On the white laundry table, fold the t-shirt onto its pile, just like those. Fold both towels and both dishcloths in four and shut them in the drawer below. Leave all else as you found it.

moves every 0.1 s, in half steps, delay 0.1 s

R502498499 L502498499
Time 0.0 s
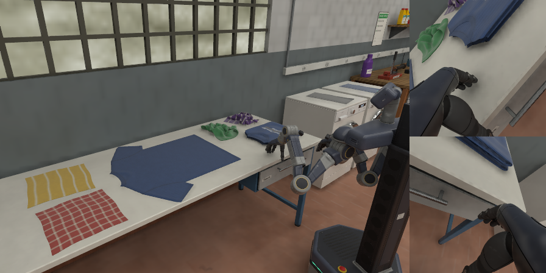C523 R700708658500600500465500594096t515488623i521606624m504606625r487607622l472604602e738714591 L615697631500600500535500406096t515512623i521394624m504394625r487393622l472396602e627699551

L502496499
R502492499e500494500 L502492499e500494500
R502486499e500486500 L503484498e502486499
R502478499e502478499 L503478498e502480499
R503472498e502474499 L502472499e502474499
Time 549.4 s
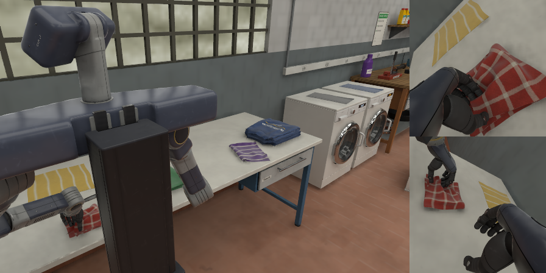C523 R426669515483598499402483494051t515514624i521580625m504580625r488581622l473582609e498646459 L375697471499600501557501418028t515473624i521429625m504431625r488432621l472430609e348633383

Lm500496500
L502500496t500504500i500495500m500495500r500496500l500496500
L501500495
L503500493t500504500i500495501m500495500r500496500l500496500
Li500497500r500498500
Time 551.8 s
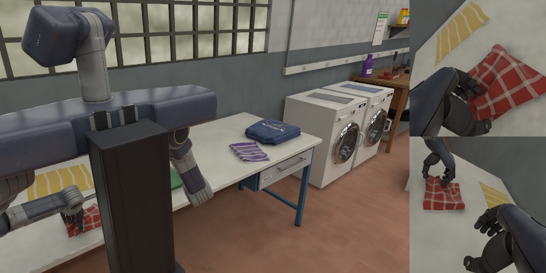C523 R425669515483598499402483494051t515514624i521580625m504580625r488581622l473582609e498646459 L376693470498600501557502418049t514485624i521422625m504421625r488420621l472419610e347632382

L496472512503492501500t501497500m500503500r500503500l500502500
L495472515504490502500t501497500i500501500m500501500r500501500l500501500
L494474513504492502500t500492499i500504500m500503500
L497482507501496502500t500499500i500501500m500501500
Lt500502500m500502500
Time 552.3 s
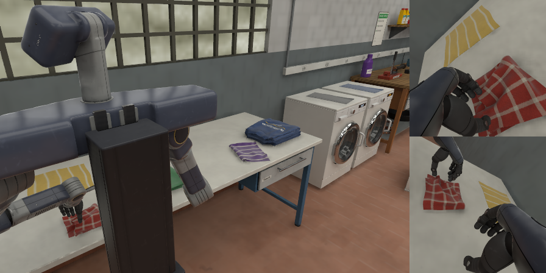C523 R426669515483598499402483494051t515514624i521580625m504580625r488581622l473582609e498646459 L374687473497600504562505422038t515478624i521426625m504424625r488424621l472422610e347632385

Li500498500
Lt500502500i500499500
L501502497
L502510499500498500500
L503518501500496500500t500499500i500501500
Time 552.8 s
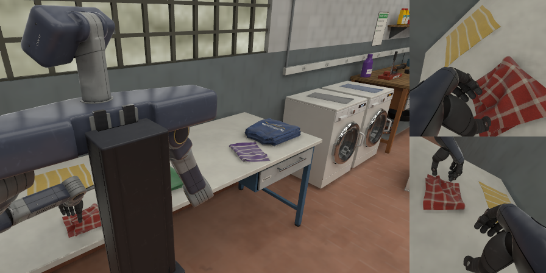C523 R426669515483598499402483494051t515514624i521580625m504580625r488581622l473582609e498646459 L374687473497600503563505422042t515481624i521425625m504425625r488424621l472422610e347632386

L504520502499496498500
L504520502499496498500
L503520501500494500500
L503520501500494500500i500499500e505504509
L502516499
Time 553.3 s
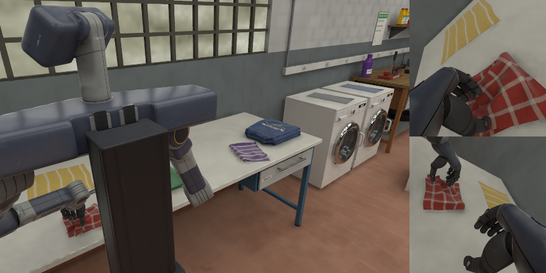C523 R426669515483598499402483494051t515514624i521580625m504580625r488581622l473582609e498646459 L375693474497600502566504425040t515481624i521426625m504425625r488424621l472422610e350634387

L501512497
L501510497
L501510497
L502510499
L502508499
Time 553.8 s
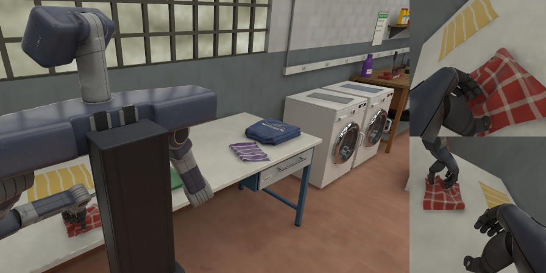C523 R426669515483598499402483494051t515514624i521580625m504580625r488581622l473582609e498646459 L375696474497600502567503426041t515481624i521425625m504425625r488424621l472422610e351635388

hold
L501502497t500502500i500499500m500499500r500499500l500498500
L499502498i500499500
L497500499t500504500i500497500m500497500r500497500l500497500
L497500502i500496500m500496500
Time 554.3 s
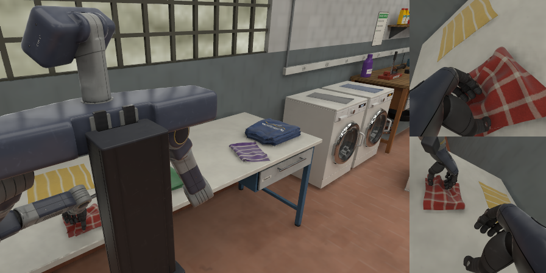C523 R426669515483598499402483494051t515514624i521580625m504580625r488581622l473582609e498646459 L375697474497600502567504426043t515482624i521424625m504424625r488423621l472421610e352635388

L497500502t500504500i500495500m500494500r500496500l500497500
L497498502i500495500
L497498502t500504500i501494500m500494501r500496500l501496499
L497500502i500497500m500497500
L497500502499500498500t500504500i500498500m500498500r500496500l500496500
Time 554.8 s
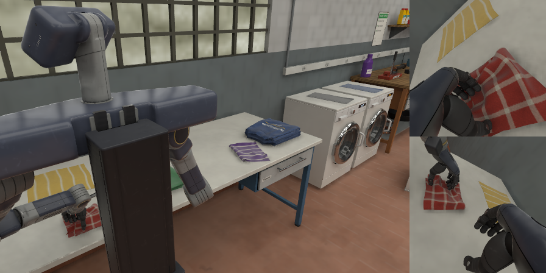C523 R426669515483598499402483494051t515514624i521580625m504580625r488581622l473582609e498646459 L374697475497600502567503426056t515487624i521416625m504417625r488418621l473416609e351635388

L497498502t500503500l500498500
Lt500504500i500498500m500497500r500496500l500497500
L498498501l500499500
L497500502t500504500i500497500m500497500r500497500l500497500
Li500497500m500498500r500498500
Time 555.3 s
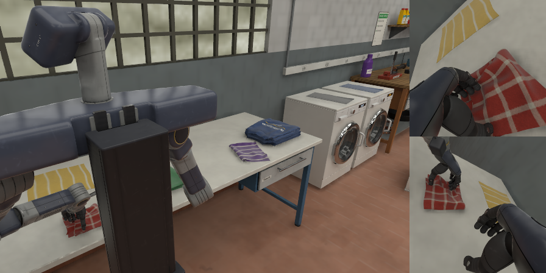C523 R426669515483598499402483494051t515514624i521580625m504580625r488581622l473582609e498646459 L374697477498600502567502426063t515492624i521414625m504414625r488413621l472412609e351635389

L497498499t500504500i500496500m500497500r500497500l500497499
L497498502m500497500r500497500l500498499
L497498502t500503500i500497500m500496500r500497500l500497499
L498500501t500503500i500497500m500497500r500497500l500496498
L498500501t500504500i500496500m500496500r500497500l499495498
